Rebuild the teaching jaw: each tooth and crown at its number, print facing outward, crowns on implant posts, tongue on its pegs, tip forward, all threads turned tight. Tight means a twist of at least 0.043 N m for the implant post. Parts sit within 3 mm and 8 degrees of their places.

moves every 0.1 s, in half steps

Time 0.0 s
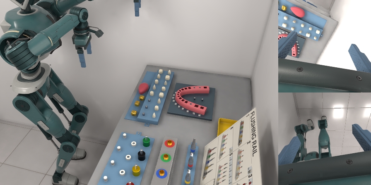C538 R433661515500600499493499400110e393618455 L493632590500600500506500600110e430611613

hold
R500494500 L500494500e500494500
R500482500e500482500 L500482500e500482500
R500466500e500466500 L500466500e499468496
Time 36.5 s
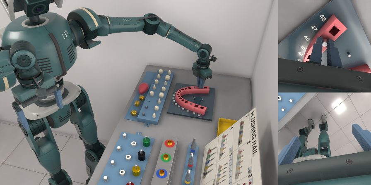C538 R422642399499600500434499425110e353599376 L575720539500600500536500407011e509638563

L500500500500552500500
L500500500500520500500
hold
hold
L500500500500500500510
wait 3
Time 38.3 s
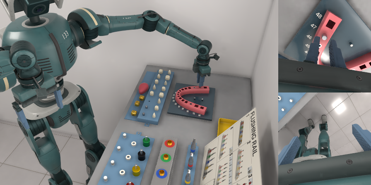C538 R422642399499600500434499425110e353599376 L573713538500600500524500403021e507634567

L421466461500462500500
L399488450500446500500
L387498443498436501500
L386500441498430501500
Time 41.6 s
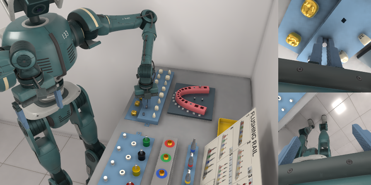C538 R422642399499600500434499425110e353599376 L502724504500600500599500516011e505637572

hold
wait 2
L500482500
L503460501500494500500
L517440508498466501500
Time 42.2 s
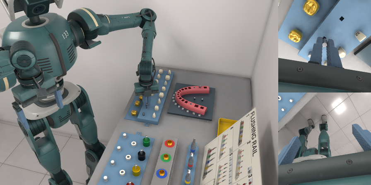C538 R422642399499600500434499425110e353599376 L502718504500600500598500521011e504636573

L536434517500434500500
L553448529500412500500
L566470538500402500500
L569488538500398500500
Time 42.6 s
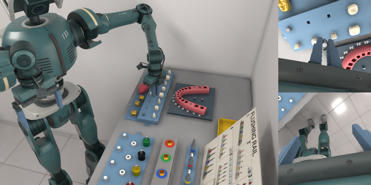C538 R422642399499600500434499425110e353599376 L512709510500600500571500570011e499632580

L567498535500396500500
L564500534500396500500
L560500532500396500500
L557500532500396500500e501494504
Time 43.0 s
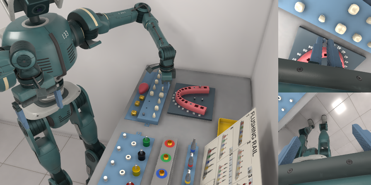C538 R422642399499600500434499425110e353599376 L528709518500600500493500600011e498631583

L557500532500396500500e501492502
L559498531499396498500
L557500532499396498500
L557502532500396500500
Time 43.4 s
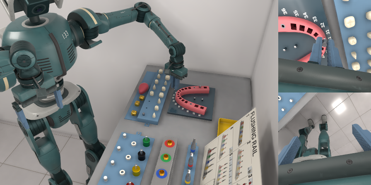C538 R422642399499600500434499425110e353599376 L540709525500600500425500566012e498631583

L560500532500396500500
L563500533500398500500
L564500534502398499500
L565500536502398499500
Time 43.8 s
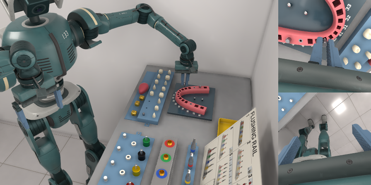C538 R422642399499600500434499425110e353599376 L552709531499600500400499505011e500631580

L569502535499404498500e518500476
L565510536499418498500e520498472
L556518530502434499500e518506469
L534524518502456499500
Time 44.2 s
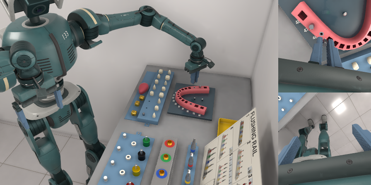C538 R422642399499600500434499425110e353599376 L566711539500600500419500442011e504632574

L513528508500478500500
L504518502499492498500
hold
hold
hold
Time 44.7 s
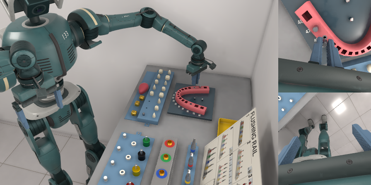C538 R422642399499600500434499425110e353599376 L567714539500600500422500437011e505634572

L500504500
L499510498
L499512498
L500512500
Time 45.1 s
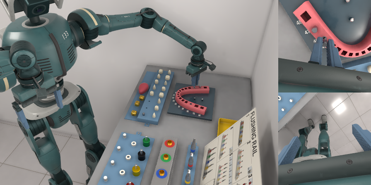C538 R422642399499600500434499425110e353599376 L567716539500600500422500437011e505634572

L500510500
L498510501
L498512501
L500510500
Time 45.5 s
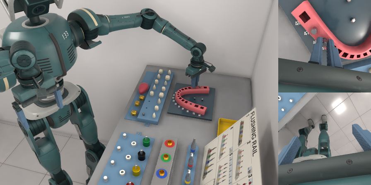C538 R422642399499600500434499425110e353599376 L567718540500600500422500437011e505635571

hold
L501502497500500500500
hold
hold
L501502497500532500500
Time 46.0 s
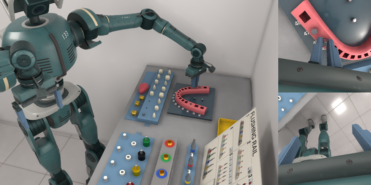C538 R422642399499600500434499425110e353599376 L567719539500600500422500437011e505635571

L501502497500576500500
L501502497500604500500
L501502497500610500500
L501502497500612500500e501498497
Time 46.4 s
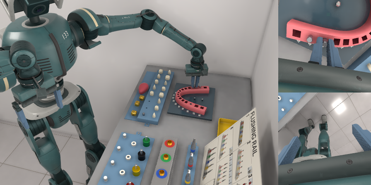C538 R422642399499600500434499425110e353599376 L567719539500600500400500508011e505636571

L501502497500612500500
L501502497500612500500
L501502497500610500500
L501502497500610500500
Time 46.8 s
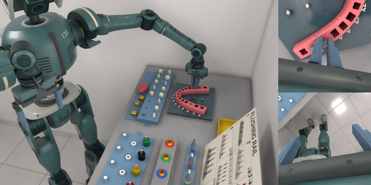C538 R422642399499600500434499425110e353599376 L567719539500600500438500578011e505636571

L499502498500610500500
L499502498500610500500e503494498
L499502498500610500500
L499502498500612500500
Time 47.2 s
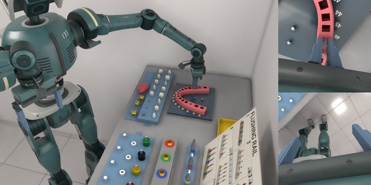C538 R422642399499600500434499425110e353599376 L567719539500600500504500600011e505635571

L499502498500612500500
L499502498500610500500
L499502498500610500500
L500502500500610500500
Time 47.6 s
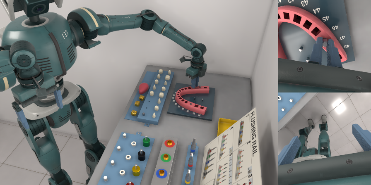C538 R422642399499600500434499425110e353599376 L567719539500600500582500558011e505636571

L500502500500610500500
L500502500502610499500e503494498
L500502500502610499500
L500502500500610500500
